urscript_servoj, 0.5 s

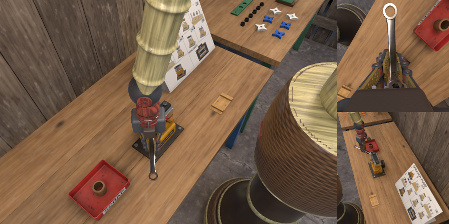R joints -15 47 8 111 -2 13 -94, 528 134 184, 1 -1 -100, 93 36 0, 17. Torso joints 456. Camera 354 503 902, 18 -58 -80, -96 -29 0
servoj([-0.2640, 0.8124, 0.1433, 1.9454, -0.0318, 0.2297, -1.6471])
rq_move(222)
set_torso([0.456])

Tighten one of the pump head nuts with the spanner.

servoj([-0.2322, 0.8191, 0.1386, 1.9276, -0.0141, 0.2445, -1.6984])
rq_move(254)
